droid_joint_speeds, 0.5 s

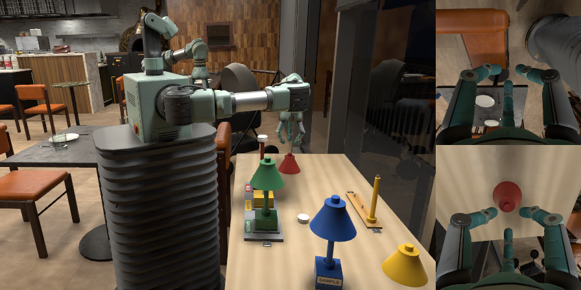R joints 92 19 -91 78 -124 110 91, 566 -85 142, -1 -1 -100, -38 92 0, 45, tips 0 -30 146, 26 15 146, -26 15 146. L joints 128 73 -103 120 -117 132 -91, 354 379 288, 0 0 -100, -2 -100 0, 29, tips 0 23 146, 20 -11 146, -19 -11 146. Torso joints 325. Base. Camera -249 -1108 559, 40 86 -32, 90 -43 -3

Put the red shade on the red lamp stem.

[-0.02, 0.00, 0.00, 0.00, 0.00, -0.02, 0.01, 0.68, 0.000, 0.000, 0.000, 0.000, 0.000, 0.000, 0.000, 0.000, 0.000, 0.00, 0.00, 0.00, 0.00, 0.00, 0.00, 0.00, 0.80, 0.000, 0.000, 0.000, 0.000, 0.000, 0.000, 0.000, 0.000, 0.000, 0.000, 0.000, 0.000, 0.000]
